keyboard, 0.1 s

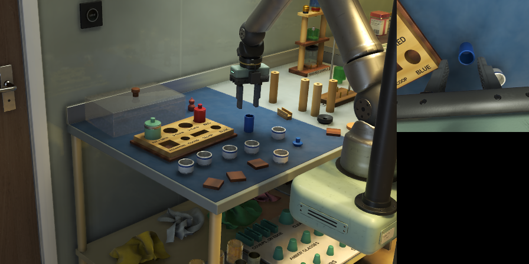R 169 646 1769, 0 100 0, 94 0 35, 44. Camera 738, 1 39 92, 100 -3 0

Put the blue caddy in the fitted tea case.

> d1 f5
